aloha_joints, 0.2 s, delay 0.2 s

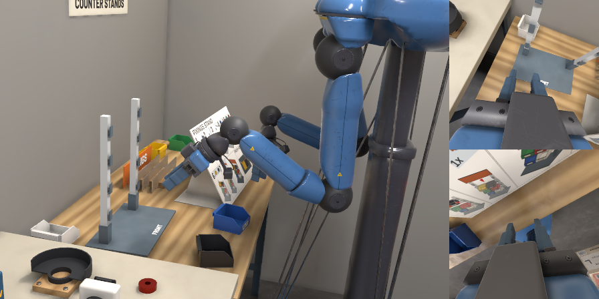R joints -10 -28 139 0 -106 36, 272 -184 89, 8 2 -100, -43 -90 -5, 41. L joints 8 -12 138 0 -80 0, 481 270 212, 71 10 -70, 14 -99 0, 32. Torso joints 671. Base. Camera 177 1434 695, 13 -94 -30, -98 -16 8
[0.141, -0.211, 2.409, 0.001, -1.394, 0.001, 0.35, -0.170, -0.490, 2.418, 0.005, -1.845, 0.623, 0.43, 0.671, 0.000, 0.000, 0.000]

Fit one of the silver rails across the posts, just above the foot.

[0.141, -0.204, 2.399, 0.002, -1.396, 0.000, 0.35, -0.169, -0.481, 2.410, 0.005, -1.851, 0.622, 0.43, 0.671, 0.011, 0.018, 0.164]
